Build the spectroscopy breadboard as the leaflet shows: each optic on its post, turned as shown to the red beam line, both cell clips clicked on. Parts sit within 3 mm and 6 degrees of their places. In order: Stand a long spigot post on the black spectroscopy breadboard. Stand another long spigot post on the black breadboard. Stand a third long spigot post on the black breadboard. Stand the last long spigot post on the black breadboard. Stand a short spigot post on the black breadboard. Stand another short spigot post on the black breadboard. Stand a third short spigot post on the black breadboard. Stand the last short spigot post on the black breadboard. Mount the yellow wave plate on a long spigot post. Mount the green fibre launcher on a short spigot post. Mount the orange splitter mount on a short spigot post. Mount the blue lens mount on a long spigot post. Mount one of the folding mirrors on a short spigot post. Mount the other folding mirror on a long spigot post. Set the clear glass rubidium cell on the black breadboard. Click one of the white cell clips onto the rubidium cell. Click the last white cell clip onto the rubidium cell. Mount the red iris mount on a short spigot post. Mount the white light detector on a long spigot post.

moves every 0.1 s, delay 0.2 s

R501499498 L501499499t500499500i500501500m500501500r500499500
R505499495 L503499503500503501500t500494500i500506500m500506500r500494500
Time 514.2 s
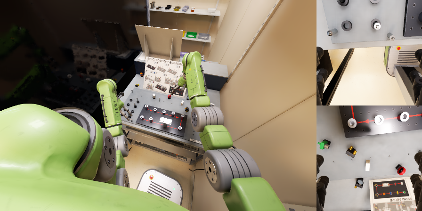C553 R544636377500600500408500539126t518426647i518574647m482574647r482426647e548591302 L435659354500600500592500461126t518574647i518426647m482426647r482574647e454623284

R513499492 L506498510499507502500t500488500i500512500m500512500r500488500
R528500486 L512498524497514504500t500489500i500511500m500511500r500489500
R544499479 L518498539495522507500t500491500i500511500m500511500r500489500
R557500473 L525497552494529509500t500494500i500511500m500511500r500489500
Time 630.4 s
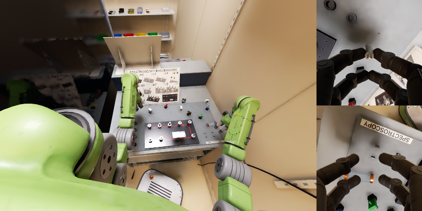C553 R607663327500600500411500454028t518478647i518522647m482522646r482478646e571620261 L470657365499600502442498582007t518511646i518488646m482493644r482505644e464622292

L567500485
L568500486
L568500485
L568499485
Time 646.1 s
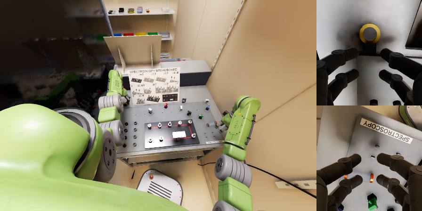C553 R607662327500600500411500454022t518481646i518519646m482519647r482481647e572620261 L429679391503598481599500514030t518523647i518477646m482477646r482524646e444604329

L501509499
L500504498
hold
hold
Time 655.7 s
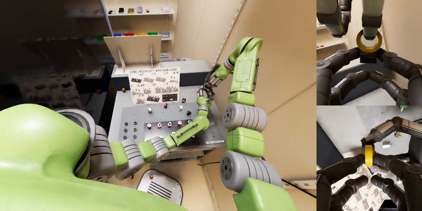C553 R582612381477594525472518406006t518489646i518511646m482507645r482493645e574581297 L583627383530480593593526475017t518515647i518482647m482494644r482507644e498634285

Ri500489496
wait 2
Lt500495498i500508498m500501499r500499499
Lt500499500i500501500m500501500r500499500
Lt500501500i500499500m500499500r500501500
Lt500502500i500499500m500498500r500502500
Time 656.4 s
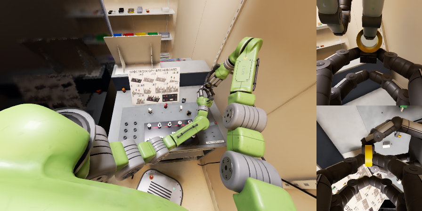C553 R582612381477594525472518406005t518489646i518510646m482506644r482494644e574581297 L583627383530480593593526475018t518516647i518481648m482493644r482507644e498634285

Lt500502500i500498500m500497500r500503500
Lt500502499i500498499m500497500r500503500
Lt500507499i500493499m500489501r500510501
Li500496499m500488502r500512502
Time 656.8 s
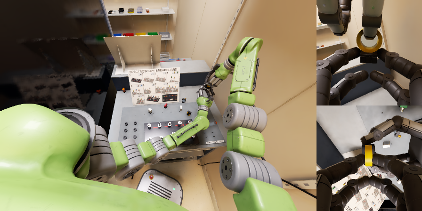C553 R582612381477594525472518406005t518489646i518510646m482506644r482494644e574581297 L583627383530480593593526475023t518518647i518479648m482491644r482510644e498634285

Lt500504500m500489502r500511502
hold
L499499498i500501500m500496501
Lr500502501
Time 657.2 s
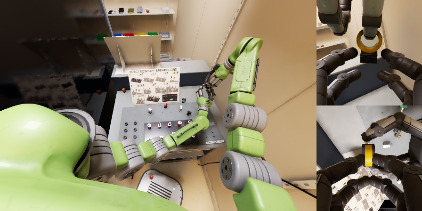C553 R582612381477594525472518406005t518489646i518510646m482506644r482494644e574581297 L583627383530480593593526475033t518524647i518475647m482479646r482522646e498634285

hold
L498499499
L498499498
L498500496
L497500493
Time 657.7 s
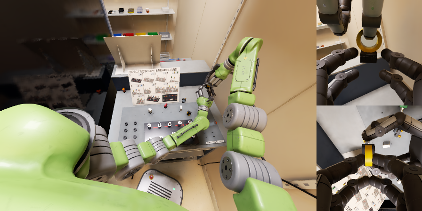C553 R582612381477594525472518406005t518489646i518510646m482506644r482494644e574581297 L583627383530480593593526475032t518524647i518476647m482477647r482524647e498634284

L495501489
L494502484
L493503480
L492503478
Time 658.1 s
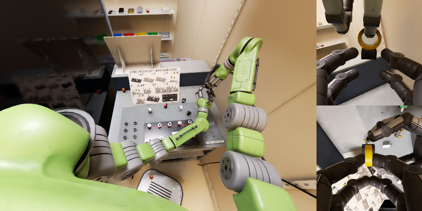C553 R582612381477594525472518406005t518489646i518510646m482506644r482494644e574581296 L582628379530480593593526475032t518524647i518476647m482477647r482524647e496636282

L492504479
L493503481
L494502485
L496501490
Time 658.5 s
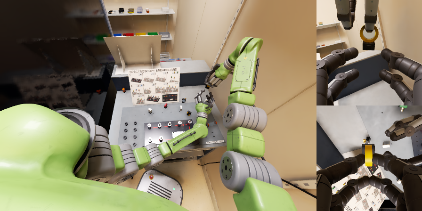C553 R582612381477594525472518406005t518489646i518510646m482506644r482494644e574581297 L579630371531480593593526475032t518524647i518476647m482477647r482524647e491639277

hold
hold
hold
L494499502497500500500
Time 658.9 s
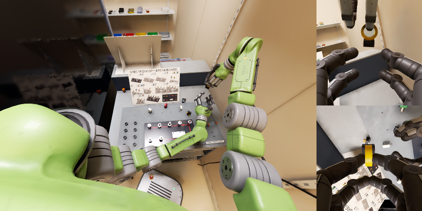C553 R582612381477594525472518406005t518489646i518510646m482506644r482494644e574581297 L579630368531480593593526475032t518524647i518476647m482477647r482524647e490640276

L487498505492500501500
L475497511485500502500
R497499498500501500500 L465496516480500503500
R491499496499503500500 L456495521475500503500
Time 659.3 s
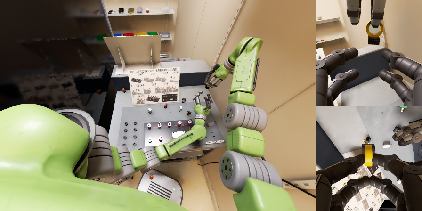C553 R582612381477594525472518406005t518489646i518510646m482506644r482494644e574581297 L573630371531491595593524472032t518524647i518476647m482477647r482524647e486640275

R483499492498506500500 L450495523473499503500
R470500486495511500500 L445494525472499504500
R458500481492516501500t500508496i500490496m500492497r500508497 L441494526472499504500
R448500477491520501500 L435494525471499504500
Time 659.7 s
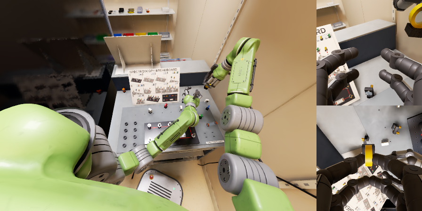C553 R576612378479595524463515408005t518489646i518510646m482506644r482494644e570584295 L553630381529528592592517466032t518524647i518476647m482477647r482524647e478636277

R443499475490523501500e467502487 L430494523471498505500e498488516
R441500473490524500500 L425494519472497505500
R441500472490524500500 L422493517472496506500
R442506472490524500500 L420494511471496506500
